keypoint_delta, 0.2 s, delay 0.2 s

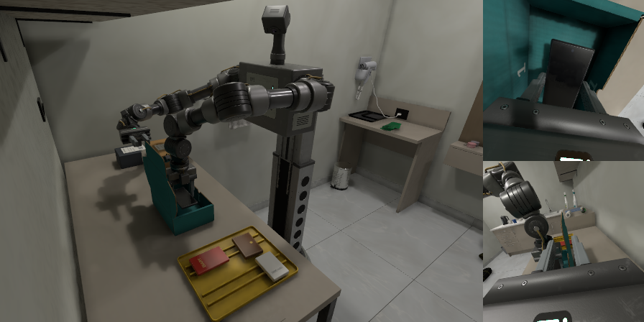R -368 372 923, 57 0 -82, -82 0 -57, 31. L -216 566 856, 0 100 1, 82 -1 57, 66. Base. Camera 633, 1 43 90, 100 -2 0

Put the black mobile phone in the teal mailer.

R500500500 L498547499495501497503500502 B500500500
